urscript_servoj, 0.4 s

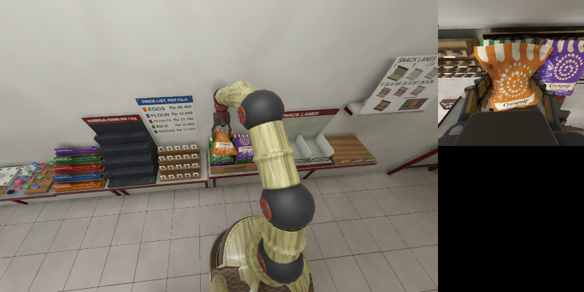R joints -9 27 24 73 2 66 7, 649 108 1073, -18 0 -98, 2 -100 0, 82. Torso joints 306. Base. Head -6 53. Camera 56 187 1789, 60 -6 -80, -10 -100 0
servoj([-0.1584, 0.4677, 0.4220, 1.2701, 0.0288, 1.1508, 0.1251])
rq_move(96)
set_torso([0.306])
set_base([0.000, 0.000, 0.0000])
set_head([-0.0995, 0.9208])

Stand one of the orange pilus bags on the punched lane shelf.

servoj([-0.0327, 0.2316, 0.4841, 1.4659, 0.0606, 0.9583, 0.0004])
rq_move(98)
set_base([0.000, 0.000, 0.0002])
